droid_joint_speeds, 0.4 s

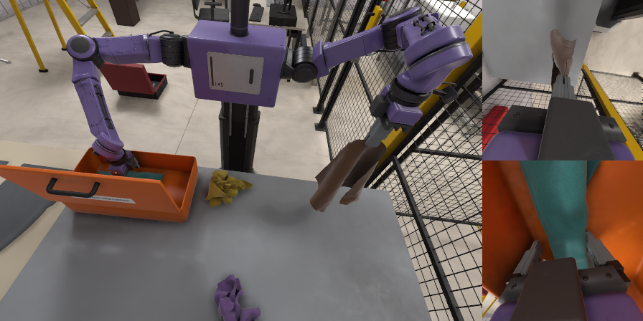R joints 108 72 41 107 -72 -73 -40, 413 -386 875, -8 -1 -100, 100 5 -8, 87. L joints 166 55 29 93 -12 -123 -29, 454 392 1279, -1 0 -100, -100 1 1, 2. Torso joints 837. Base. Camera 873 105 1657, -62 -5 -78, -14 99 4

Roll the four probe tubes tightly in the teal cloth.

[-0.01, 0.00, 0.00, -0.01, -0.01, 0.02, -0.03, 0.15, 0.00, 0.00, 0.00, 0.00, 0.00, 0.00, 0.00, 1.00, 0.000, 0.000, 0.000, 0.000]
